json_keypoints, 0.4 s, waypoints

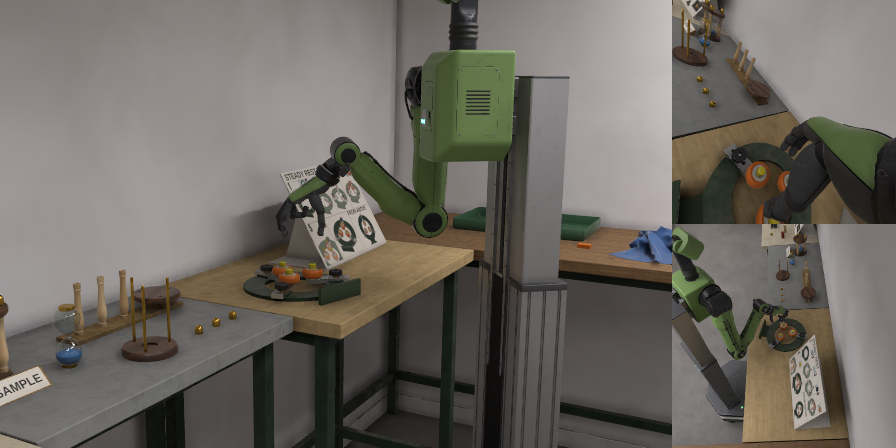R 383 -194 156, 0 0 -100, 98 -18 0, 73, tips 15 3 124, 24 91 126, 6 91 125, -10 40 66. Base. Camera 667 1727 537, -19 -97 -18, -98 19 1
{"arm": {"points": [383.2, -194.6, 276.4, 337.6, -185.9, 156.5, 428.8, -203.0, 156.4], "thumb": [15.1, 3.0, 124.3], "index": [24.2, 90.9, 125.7], "middle": [6.1, 90.7, 124.9], "ring": [-10.0, 40.2, 66.2]}, "base": [0.0, 0.0, 0.000]}

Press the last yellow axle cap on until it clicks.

{"done": true}
